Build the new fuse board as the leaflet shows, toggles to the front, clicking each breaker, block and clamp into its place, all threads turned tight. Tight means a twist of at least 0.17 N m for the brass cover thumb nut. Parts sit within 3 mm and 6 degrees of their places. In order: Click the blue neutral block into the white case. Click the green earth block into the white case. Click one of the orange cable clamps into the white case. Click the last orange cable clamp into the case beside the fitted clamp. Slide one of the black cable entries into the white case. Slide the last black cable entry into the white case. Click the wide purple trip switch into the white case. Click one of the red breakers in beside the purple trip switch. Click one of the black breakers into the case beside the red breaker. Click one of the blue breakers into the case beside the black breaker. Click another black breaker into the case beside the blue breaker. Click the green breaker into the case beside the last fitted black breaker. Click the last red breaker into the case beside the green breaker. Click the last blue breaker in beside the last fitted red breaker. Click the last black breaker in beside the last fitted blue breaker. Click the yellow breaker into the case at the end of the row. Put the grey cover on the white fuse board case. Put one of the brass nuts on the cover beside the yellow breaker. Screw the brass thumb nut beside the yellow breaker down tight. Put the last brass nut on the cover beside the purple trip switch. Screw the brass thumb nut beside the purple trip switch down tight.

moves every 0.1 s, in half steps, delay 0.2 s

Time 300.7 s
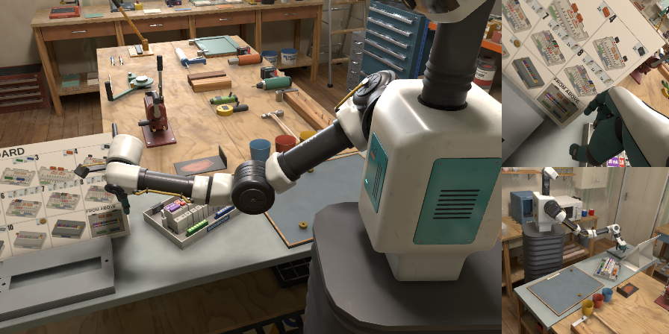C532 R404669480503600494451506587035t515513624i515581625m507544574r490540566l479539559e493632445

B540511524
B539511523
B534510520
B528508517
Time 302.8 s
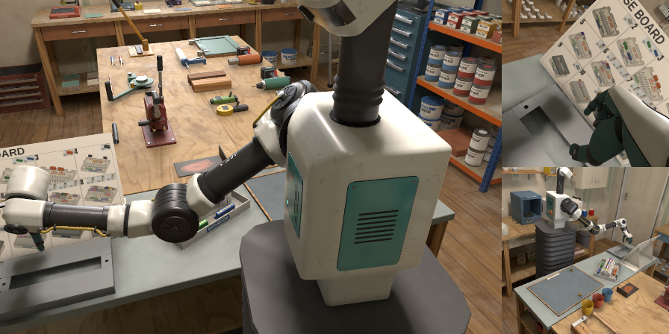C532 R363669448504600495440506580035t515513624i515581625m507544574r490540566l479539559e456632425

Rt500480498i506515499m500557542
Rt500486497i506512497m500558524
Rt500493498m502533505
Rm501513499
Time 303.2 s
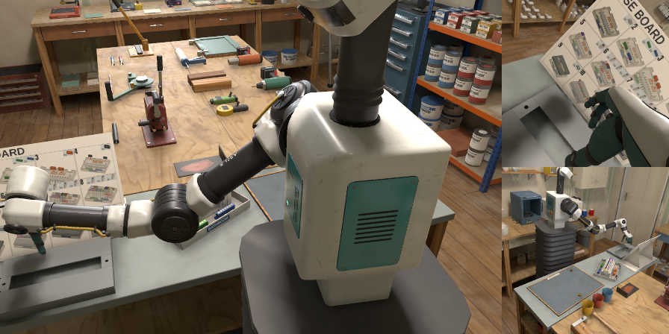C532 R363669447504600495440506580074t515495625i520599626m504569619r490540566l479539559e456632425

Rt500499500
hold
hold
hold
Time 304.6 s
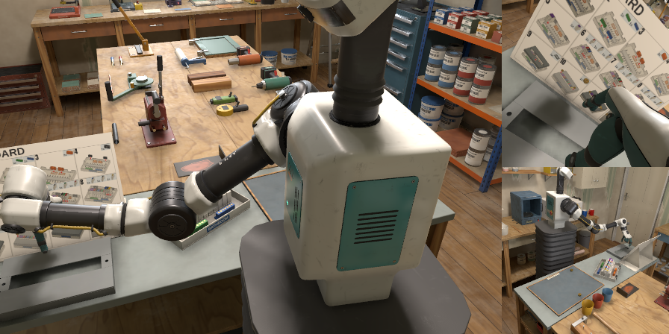C532 R368669450503599490467510594084t515498624i523595627m506597626r490540566l479539559e455631425

R503496498500500500500r500500501l500500501
Ri500504498
R501504502i501504498
R500520507i501504498
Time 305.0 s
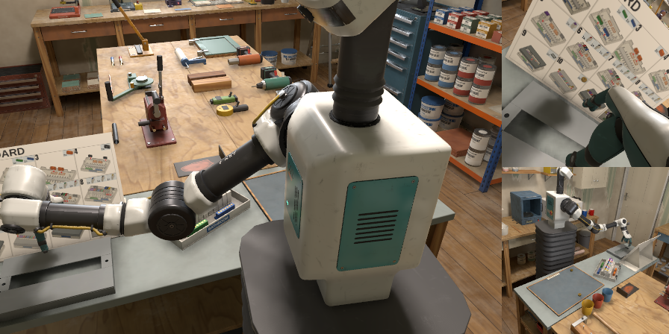C532 R368669450503599490468510594082t515499625i523595627m506596626r490540567l479539559e455631425

R499540516t500507501i500505499m500496500r500500499l500500499
R498558521t501521501i500498501m500489500r500500497l500500498
R497570524t501535498i499489502m500483499l501500497
R496574522500500500500t500492499i500503499m500505500r500500501l501500501
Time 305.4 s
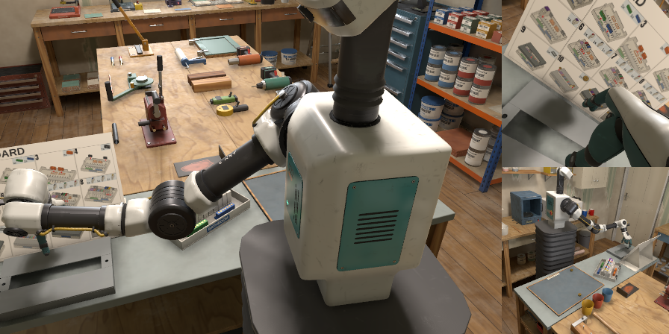C532 R368674451503599490468510594081t515499625i523596627m506595626r490540566l478539560e455631425

R497566517i501507498m500511500
R500554510i501509497
R501542504i501505498
R503532500t500503500i500506499m500497500
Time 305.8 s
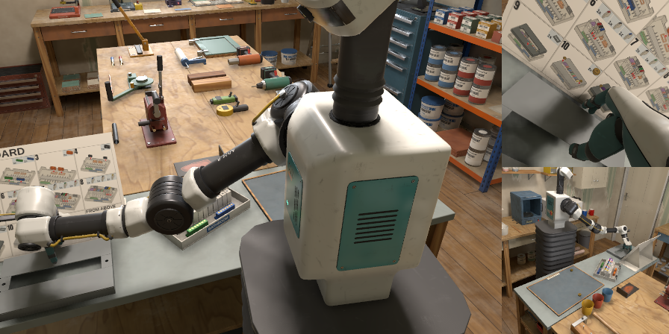C532 R367688456504599490469511594072t515507626i523594628m506593626r490540566l479539559e453629427

R504518499t500508501i500504499m500494500r500501498l500500498
R503506498t500507500m500496500r500500497
Rt500506500i500499500m500496500r500500497l500500497
Rt500492499i500497499m500504500r500500502l500500501
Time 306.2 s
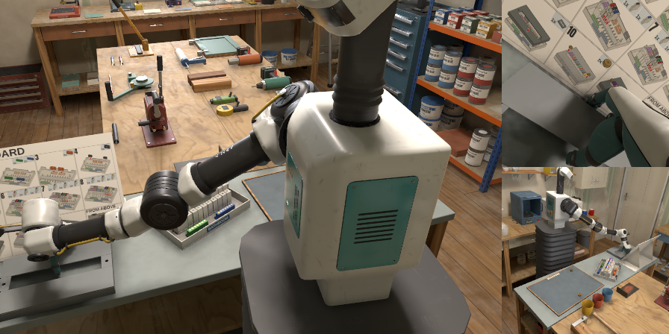C532 R366696457503599490469510594078t515503625i524599626m506593625r490540566l479539559e451626427

R503498498i500497498m500505500r500500502
Ri500498498m500506500
R503492500i500500499m501505500
R504488502i500501501m501505500
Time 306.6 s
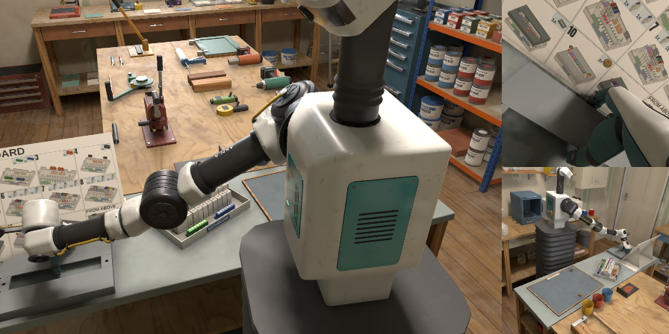C532 R366696457503599490469510594079t515501625i523595626m506593625r490540565l479539559e451625427

R503488505
R504492502
Rm500501500
hold
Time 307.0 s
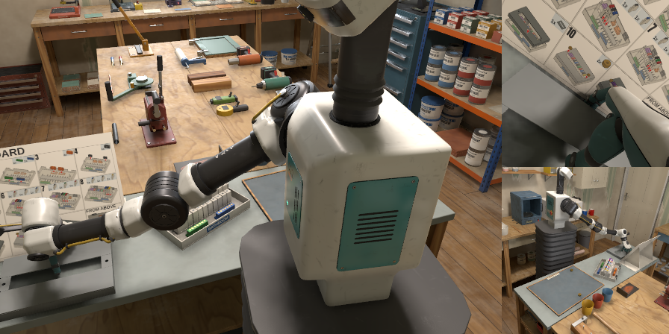C532 R366695457503599490469510594084t515498625i523596625m507598625r490540566l479539559e451626428

Rm499500500
R503494498t500511500i500490500m499489500
R502492499m500488500
Rt500510500i500490500m500488500
Rt500504500i500501500m500499500
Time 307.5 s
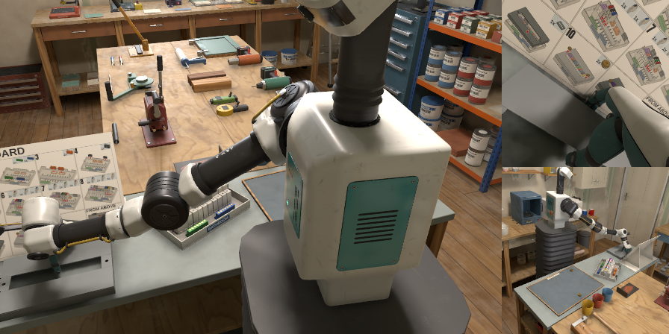C532 R366695457503599490469510594073t515504625i523591626m506592625r490540566l479539559e452626428

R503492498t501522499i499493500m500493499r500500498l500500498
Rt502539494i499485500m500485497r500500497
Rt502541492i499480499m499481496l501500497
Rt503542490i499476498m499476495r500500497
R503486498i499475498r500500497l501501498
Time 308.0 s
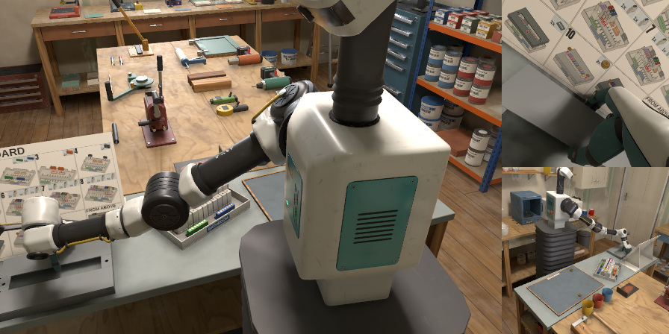C532 R366695457503599490469510594066t516509625i523589626m506589625r490540564l479540558e452627428

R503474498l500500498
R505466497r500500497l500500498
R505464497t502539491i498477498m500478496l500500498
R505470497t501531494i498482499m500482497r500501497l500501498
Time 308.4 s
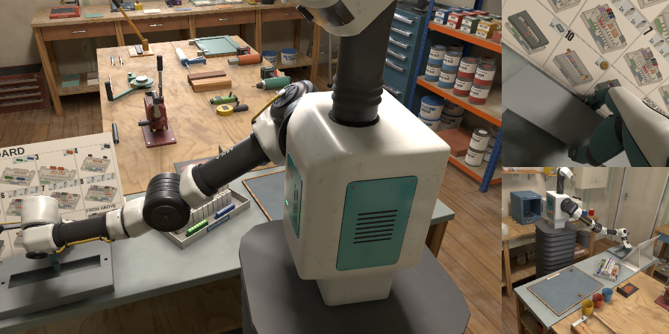C532 R366693457503600491469510594065t516509625i524589626m506589625r491540561l479540555e452628428

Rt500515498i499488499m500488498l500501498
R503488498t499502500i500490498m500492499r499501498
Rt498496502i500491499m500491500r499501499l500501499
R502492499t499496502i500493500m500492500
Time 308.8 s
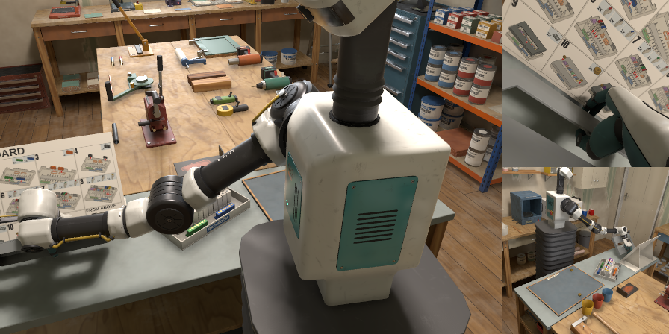C532 R367688457503599490469510594025t517536620i523576625m506575624r491541557l479541552e454629428

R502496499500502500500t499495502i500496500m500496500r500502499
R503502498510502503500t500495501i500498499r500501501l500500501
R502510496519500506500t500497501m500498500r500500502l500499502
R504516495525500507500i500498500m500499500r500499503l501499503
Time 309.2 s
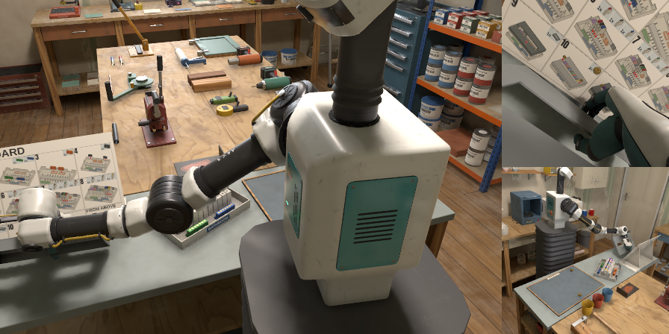C532 R367688457503599491469510595032t515527623i523574626m506573625r490542556l478542551e453629428

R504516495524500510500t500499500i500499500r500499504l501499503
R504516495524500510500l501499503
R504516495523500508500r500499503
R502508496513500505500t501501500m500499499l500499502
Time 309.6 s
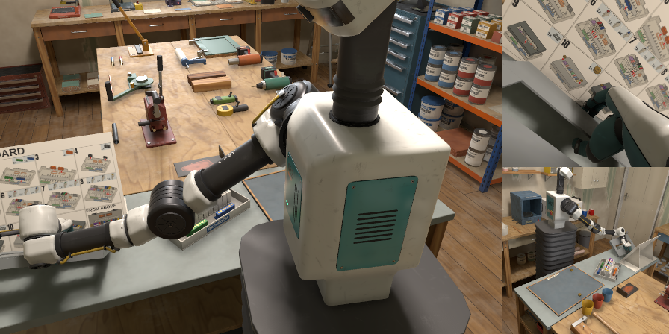C532 R366692457499600505469494595038t515522624i524576625m506574626r490541560l479541554e455630425

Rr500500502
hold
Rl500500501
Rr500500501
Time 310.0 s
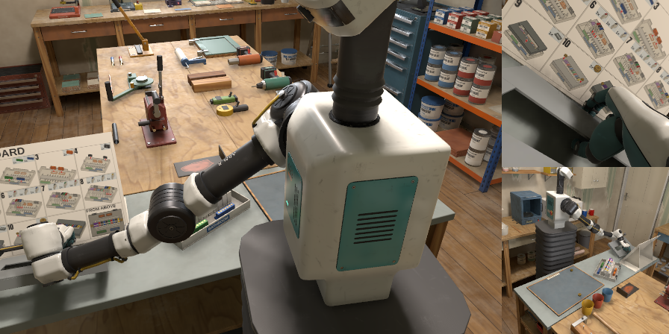C532 R366695457495599516470483594041t515520624i524576625m506575625r490540563l479539557e455631423

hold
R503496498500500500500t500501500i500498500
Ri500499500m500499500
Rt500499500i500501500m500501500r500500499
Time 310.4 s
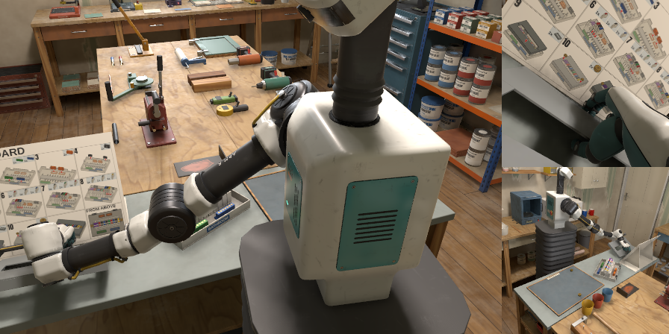C532 R366695457495599516470483594041t516520624i524576625m506575625r490541564l478539558e455631423

Rt500497500i500503500m500503500
Rt500495500i500505500m500505500
Rt500490500i500509500m500508500r500500501l500500501
Rt500492500i500507500m500507499r500500502
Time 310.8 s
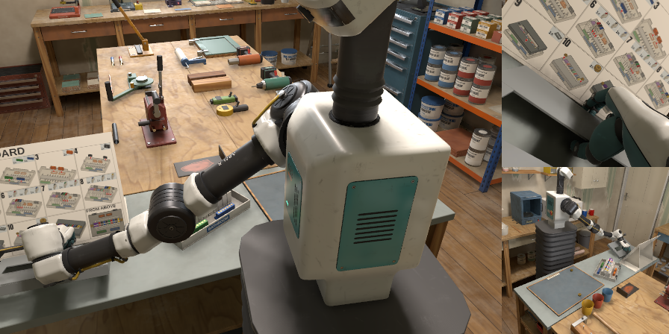C532 R366695457495598517470483594047t516517624i524579625m506578626r490541563l478539558e455631423

Rt499495500i500505500
Ri500501500r500500502l501500501
Rt500505500i500499500m500499500
Rt501518499i499492500m500492499r500500499l501500499
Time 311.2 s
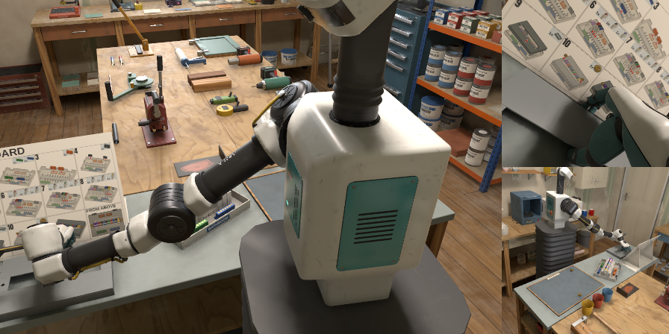C532 R366695457495599516470483594068t515505624i524589626m507588625r490541565l478539559e455630423

Rt502531496i499486499m499486498r500500497l500500497
Rt502534494i499483499m499483497
Rt501524497i499488500m500487499r500500497l501500497
Rt500511499i499492500m500492499r500500497
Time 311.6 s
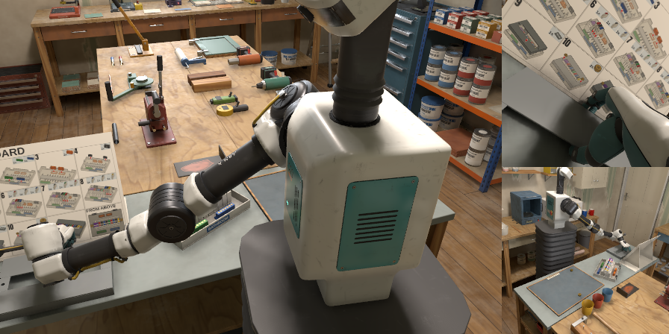C532 R366695457495599516470483594060t516512624i524587625m506587625r490541564l479539557e455630423

Rt499503500i500495500m500494499l501501498
Rt499501500i500496500m500495499r500500497l500500498
Rt499500500i500498500m500497500l500500498
R503490498t499500500i500499500m500498500r500501498l500501498
